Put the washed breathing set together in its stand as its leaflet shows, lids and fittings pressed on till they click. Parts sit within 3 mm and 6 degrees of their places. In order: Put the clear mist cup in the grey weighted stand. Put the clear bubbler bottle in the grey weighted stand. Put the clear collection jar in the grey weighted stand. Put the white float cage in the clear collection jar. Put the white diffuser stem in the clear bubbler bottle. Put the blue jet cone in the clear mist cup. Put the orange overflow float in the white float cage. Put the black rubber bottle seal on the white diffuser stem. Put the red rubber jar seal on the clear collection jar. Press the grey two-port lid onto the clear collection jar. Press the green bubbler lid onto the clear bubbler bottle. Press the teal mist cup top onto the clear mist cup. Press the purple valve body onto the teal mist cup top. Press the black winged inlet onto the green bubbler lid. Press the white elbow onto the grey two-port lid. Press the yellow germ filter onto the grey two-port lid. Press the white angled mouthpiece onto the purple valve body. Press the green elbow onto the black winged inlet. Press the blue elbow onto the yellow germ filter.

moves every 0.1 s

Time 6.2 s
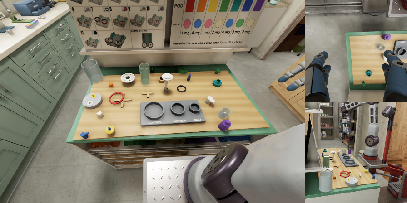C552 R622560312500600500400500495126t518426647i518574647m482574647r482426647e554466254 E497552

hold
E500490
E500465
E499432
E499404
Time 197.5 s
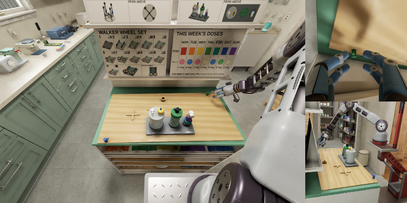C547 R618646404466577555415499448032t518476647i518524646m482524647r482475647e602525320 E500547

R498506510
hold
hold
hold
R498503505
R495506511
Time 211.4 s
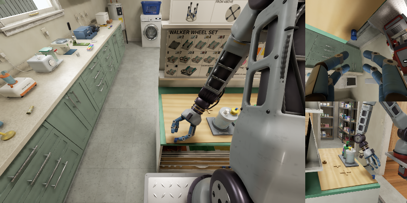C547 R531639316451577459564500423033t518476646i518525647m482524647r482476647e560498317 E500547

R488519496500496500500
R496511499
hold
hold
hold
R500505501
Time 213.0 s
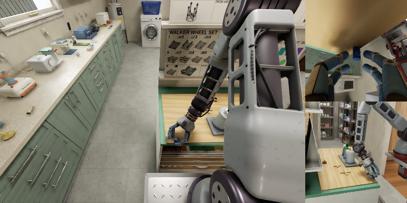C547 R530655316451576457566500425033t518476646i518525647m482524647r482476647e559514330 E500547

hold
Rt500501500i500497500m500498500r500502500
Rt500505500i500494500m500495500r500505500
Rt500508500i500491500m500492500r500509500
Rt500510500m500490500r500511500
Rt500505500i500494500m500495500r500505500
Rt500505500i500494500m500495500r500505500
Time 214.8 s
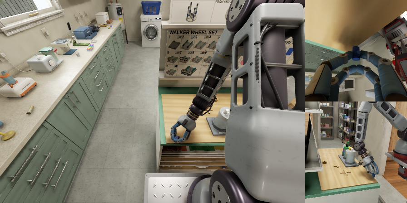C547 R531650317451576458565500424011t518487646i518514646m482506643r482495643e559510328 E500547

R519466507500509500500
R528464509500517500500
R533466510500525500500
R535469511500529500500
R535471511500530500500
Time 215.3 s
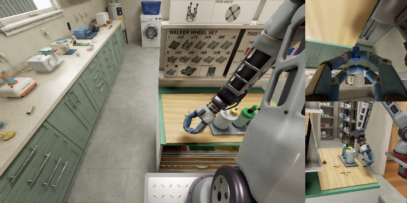C547 R547632323439577481530500404011t518487646i518514646m482506643r482495643e572495310 E500547

R536474512499530500500
R536475511499529500500
R536476512500529500500
R536476512500530500500
R537478512500530500500
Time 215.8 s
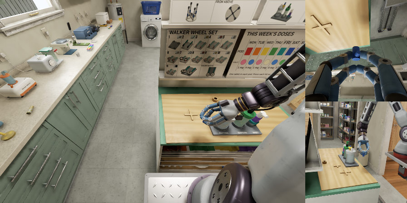C547 R567618330438576516475500403011t518487646i518514646m482506643r482495643e581485290 E500547

R537479512500530500500
R538479513500530500500
R538480513500529500500
R538481513500529499500
R538483514500530499500
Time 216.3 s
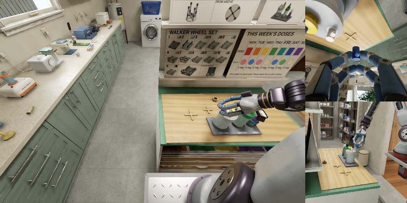C547 R588607338455577546428500431011t518487646i518514646m482506643r482495643e581479276 E500547

R540484514500530500500
R541487514500529500500
R541492514500525499500
R538498515500519499500
R528506511500511500500
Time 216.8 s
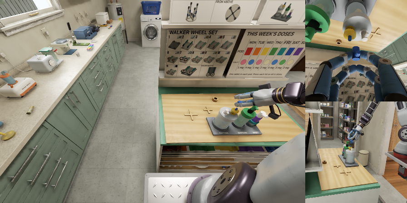C547 R610603346479576561405499468011t518487646i518514646m482506643r482495643e580478272 E500547

R516510506
R507508502500501499500
hold
hold
hold
R499500500
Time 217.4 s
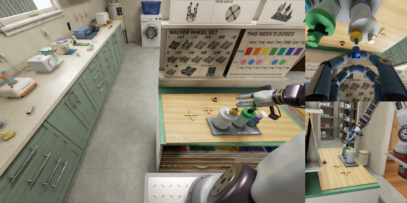C547 R612606347481577561405500470011t518487646i518514646m482506643r482495643e584480274 E500547

R499502500
R499504499
R499505499
R500505499
R500505499
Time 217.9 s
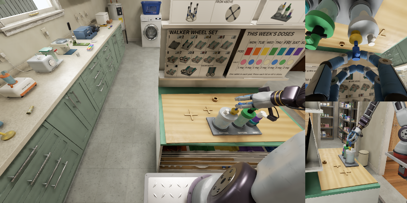C547 R612608346481576561405500470011t518487646i518514646m482506643r482495643e585480275 E500547

R500505499
R499505500
R500506500
R500505500
R500505500
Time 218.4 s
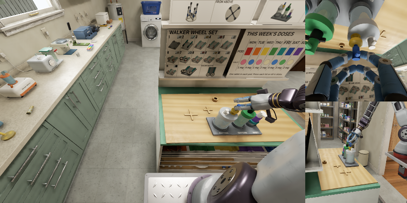C547 R612611346481576561405500470011t518487646i518514646m482506643r482495643e586482277 E500547

R500505500
R500506500
R500505500
R500505500
R500506500
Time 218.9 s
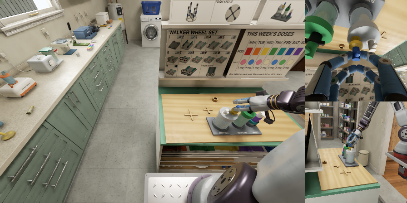C547 R612613346481576562404500470011t518487646i518514646m482506643r482495643e588483278 E500547

R499507501
hold
R500500500
hold
hold
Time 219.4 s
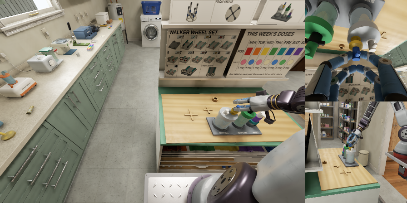C547 R612613346481577561405500470011t518487646i518514646m482506643r482495643e588483278 E500547

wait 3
Rt500509496i500486494m500492496r500509496
R500500500t500502499i500497499m500498499r500502499
Rt500499500i500501500m500501500r500499500
hold
Rt500499500m500501500r500499500
Ri500501500
Rt500496500i500504500m500503500r500497500
R500499501t500491500i500508500m500511502r500488502
R500494501t501489500i500511500m500516502r500483502
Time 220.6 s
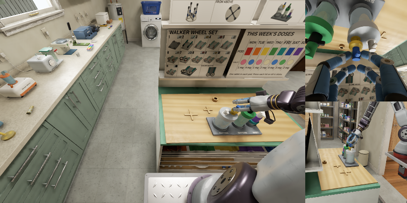C547 R612612346481577561405500470023t518481646i518519646m482511644r482489644e588483278 E500547

R500486501t501488500i500511500m500518502r500482502
R501475501t501489501i500511500m500517502r500483502
R501466500t500489500i500511500m500515501r500485501
R500463494i500509500m500511501
R500466488t500496500r500494500
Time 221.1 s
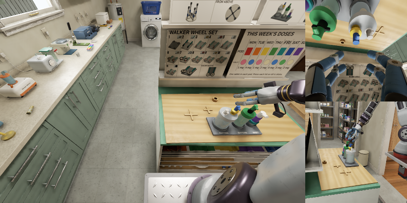C547 R612600346481577561405500470054t519464647i518534647m482534647r482466647e579476270 E500547

R500474487r500497500
R500483491
R500492496
hold
hold
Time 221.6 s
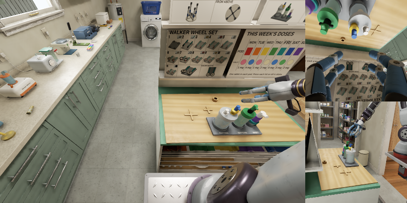C547 R612590341481577561405500470060t519462647i518538647m482538647r482462647e573473264 E500547

hold
hold
hold
hold
hold
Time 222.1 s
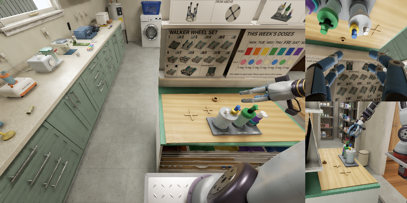C547 R612590341481577561405500470060t519462647i518538647m482538647r482462647e573473264 E500547

hold
hold
hold
hold
hold
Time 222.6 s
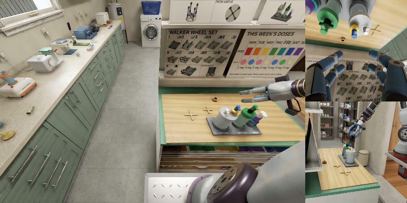C547 R612590341481577561405500470060t519462647i518538647m482538647r482462647e573473264 E500547

done
